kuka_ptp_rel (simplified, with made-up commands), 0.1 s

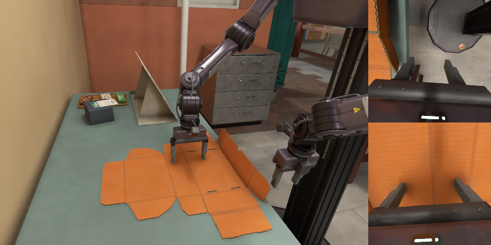R joints 32 4 -48 39 -45 -46 -11, 472 -54 795, 0 8 -100, 100 1 0, 104. L joints 3 51 -61 102 -38 -40 11, 231 174 830, 0 -16 -99, -100 0 0, 62. Torso joints 945. Base. Camera 694 659 1314, -24 -86 -45, -97 25 4

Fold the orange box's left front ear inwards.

R: GRIP(104.0)
L: PTP_REL {A1 1.36, A2 -1.39, A3 0.29, A4 -3.09, A5 -0.95, A6 1.32, A7 -1.02}
